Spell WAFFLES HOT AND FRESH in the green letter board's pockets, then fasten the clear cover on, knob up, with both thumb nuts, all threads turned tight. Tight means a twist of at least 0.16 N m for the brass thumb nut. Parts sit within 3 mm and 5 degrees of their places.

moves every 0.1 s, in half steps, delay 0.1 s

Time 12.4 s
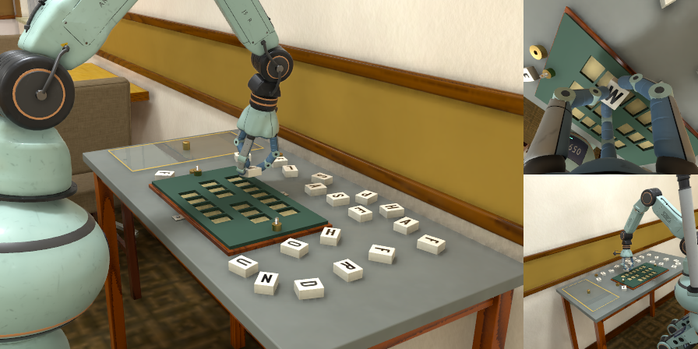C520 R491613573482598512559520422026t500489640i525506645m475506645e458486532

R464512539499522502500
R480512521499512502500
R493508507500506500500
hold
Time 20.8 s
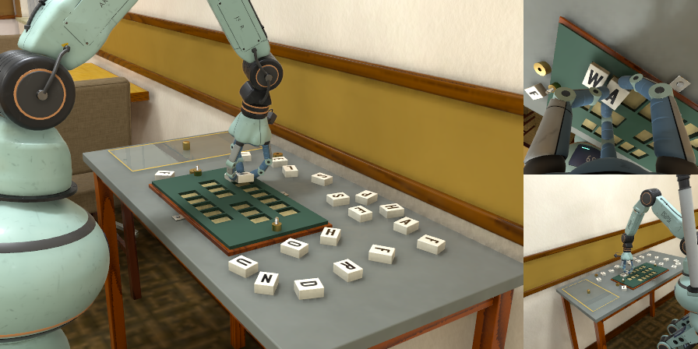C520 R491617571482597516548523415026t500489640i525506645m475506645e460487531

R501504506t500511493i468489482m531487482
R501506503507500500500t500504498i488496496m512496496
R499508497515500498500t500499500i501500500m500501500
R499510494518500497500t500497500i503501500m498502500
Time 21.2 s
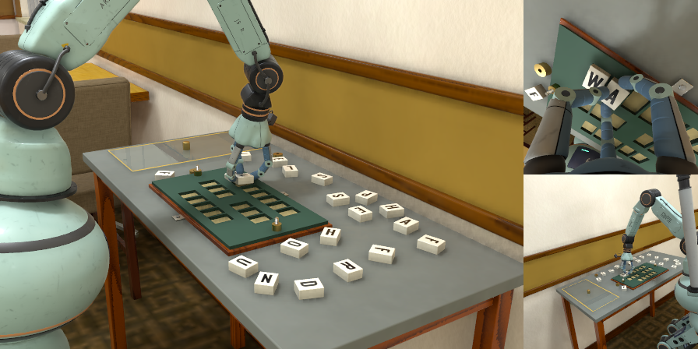C520 R491618572482596521548527417028t500489640i526507645m473506645e461488530

R499506494518500497500t500495501i504502500m497502500
R500500496513500498500t500484504i507508501m495507500
R501494498t500483505i508509502m494509501
R500486500t500486505i507510502m495512502
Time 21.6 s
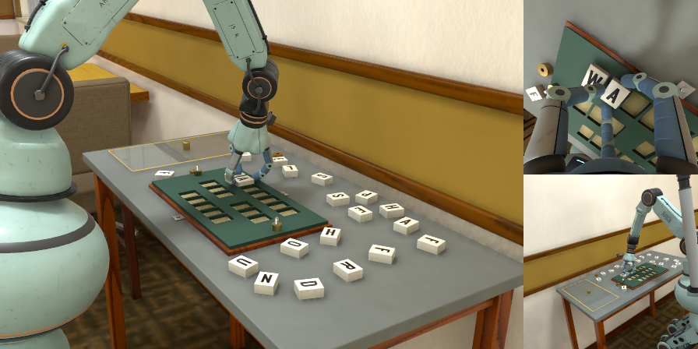C520 R491618571483594529548534419046t500475643i531512645m469512645e461487528

R498480499t500492503i504509501m498509501
R498486499i497504500m503502500
R500494500i495500500
Rt500499500i496498500
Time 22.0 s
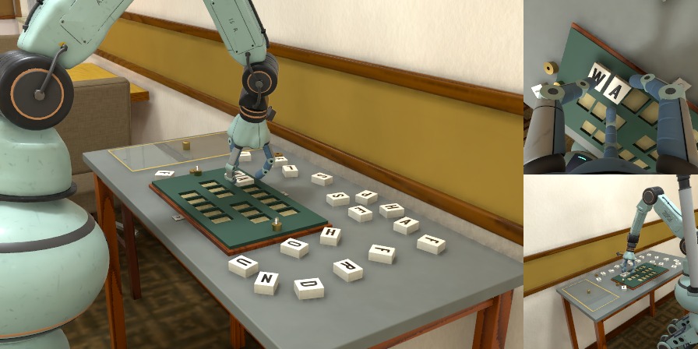C520 R491615571483594529548534419055t500467646i532519647m469519646e460485527

hold
R498498499500498500500t500495500i502501500m497501500
R494486501500490500500
R485474505500476500500
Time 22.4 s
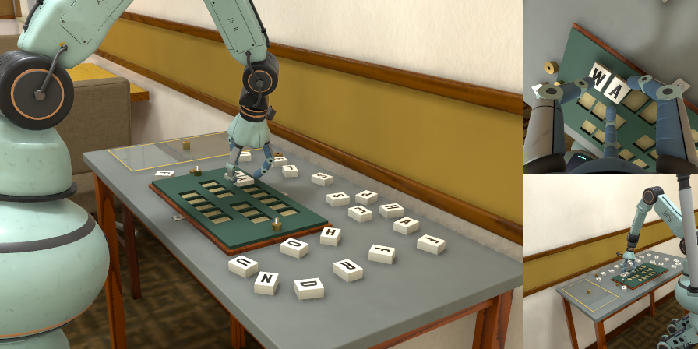C520 R490614571482594529551534421058t500463646i532519647m468519646e459484527

R471472508498456499500
R458478511498440499500i501500500
R447484517500428500500
R442488518500420500500
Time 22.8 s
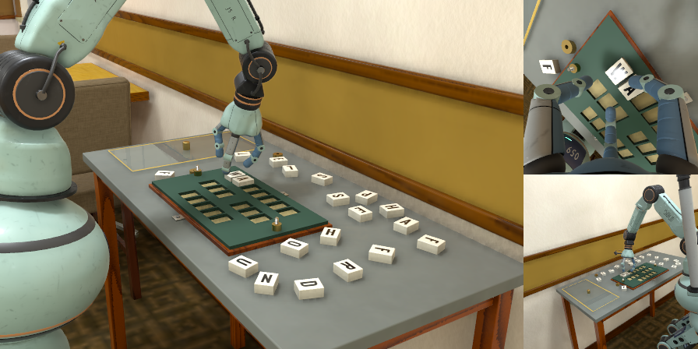C520 R481609573473595519579533449060t500462646i533519647m467519646e455482529

R440492517500418500500
R438494516500416500500
R438496516499418502500
R440500517497420501500
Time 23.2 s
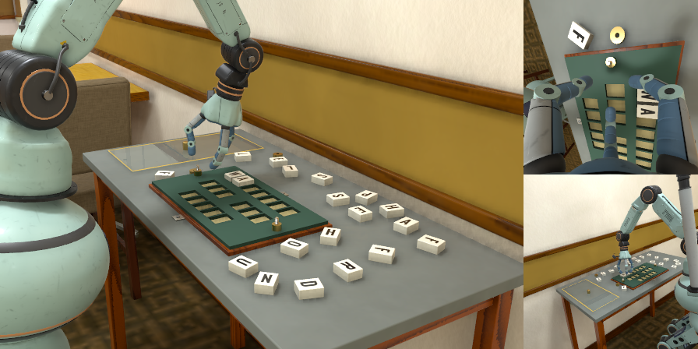C520 R468607576468595499595532504061t500462646i533519647m467519646e450483535

R440502517500416500500
R443504516500418500500
R443506516500418500500
R443508519500418500500
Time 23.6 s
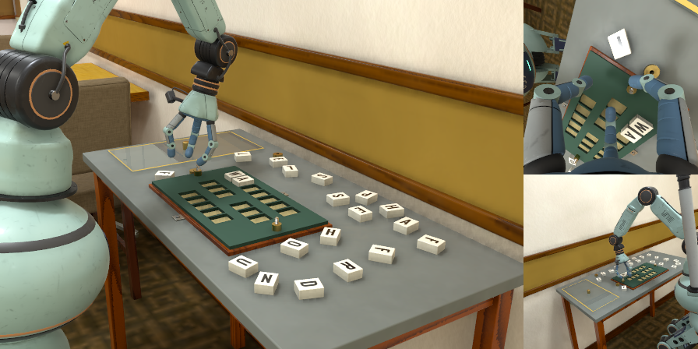C520 R456608579476595480574531559061t500462646i533519647m467519646e443484542

R446510518500420500500
R449514518502420501500
R458520514502432501500
R469524512500448500500
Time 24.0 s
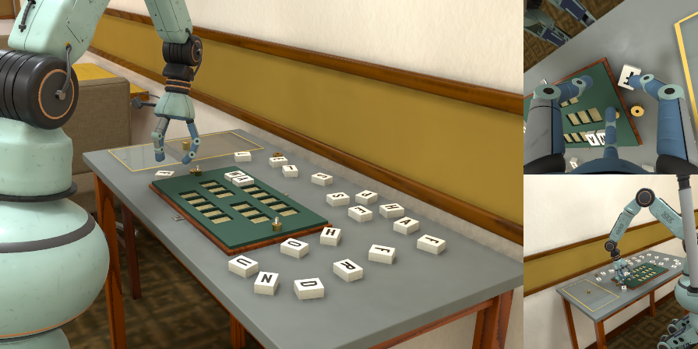C520 R446611582490595471530531590061t500462646i533519647m467519646e436485548

R483526508500466500500
R493524503500482500500
R498514499
hold
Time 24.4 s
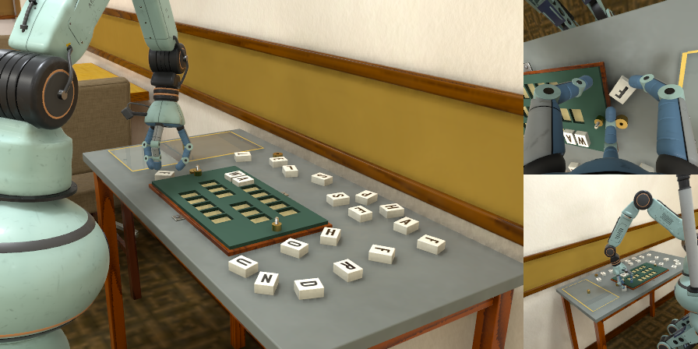C520 R443616583495595469515531594061t500462646i533519647m467519646e434488552

hold
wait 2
R499510502502500501500
R498520503
R499522502
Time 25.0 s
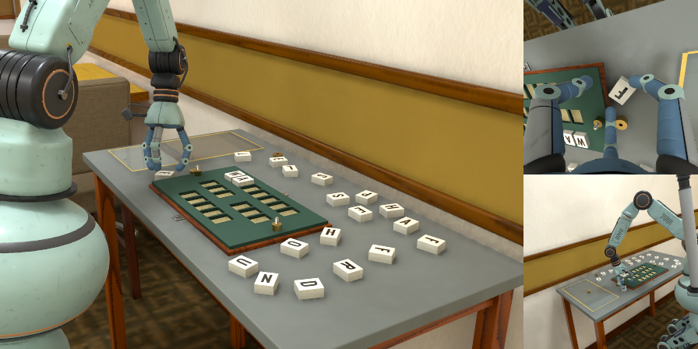C520 R443617583495595470515530594061t500462646i533519647m467519646e434489553

R500518500t500505500i495497500m505497500
R500510500t500511500i490494500m510494500
Rt500511500i490494500m510494500
Rt500511500i489494500m510494500
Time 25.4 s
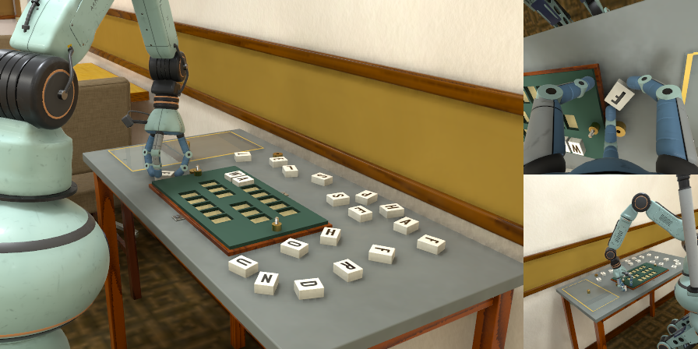C520 R443621584495595470515530594046t500470646i527515647m472516646e435491554

Rt500504500i498500499m502500499
Rt500505497i487495494m512495495
Rt500515492i473487485m527487486
Rt500525485i461480473m539480474
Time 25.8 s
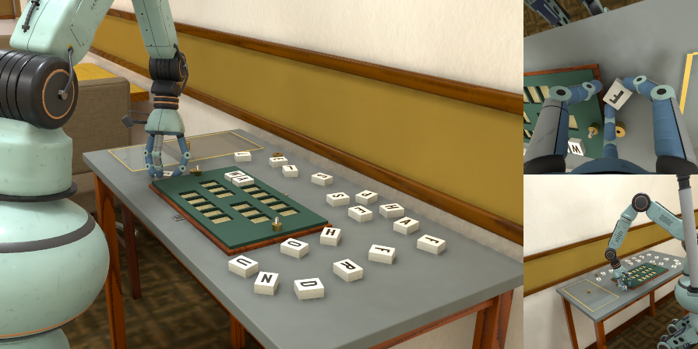C520 R443620584495595470515530594036t500479644i526511646m473512646e435491554

Rt500522487i460482472m540481472
R501500498t500513492m539484473
R501496498
R505480496500498500500t500513491m539486474
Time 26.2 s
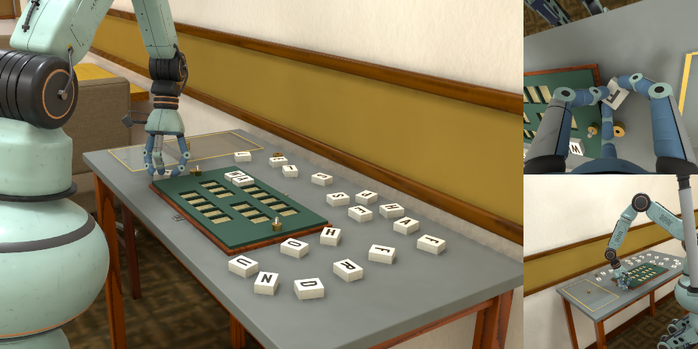C520 R443620584495595470515530594026t500489640i525505644m475507645e435490554

R514462492502494501500
R539452482503486502500i460488474
R567452471503476502500
R593460461505466503500
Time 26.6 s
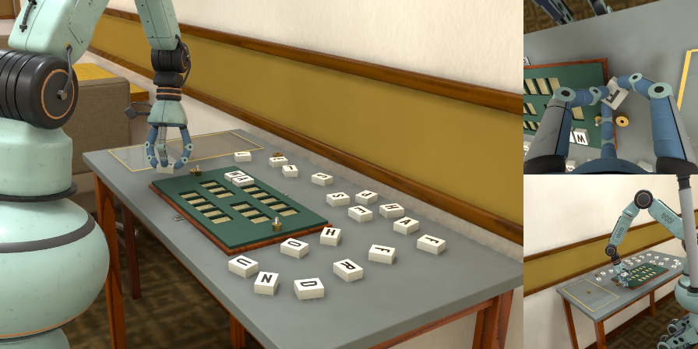C520 R449612581496596472507529596026t500489640i525504644m475506645e436484546

R606474455507460504500
R613486450506458506500
R615496451504460505500
R617506452504460505500
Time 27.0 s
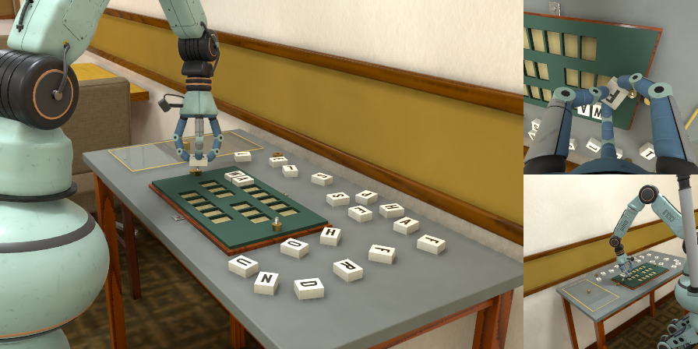C520 R472607571500597475478524595026t500489640i525505644m475506645e444481538

R612514452504460505500
R591524460504464505500
R566532473502472504500
R537532485502484501500t500514490m540488474
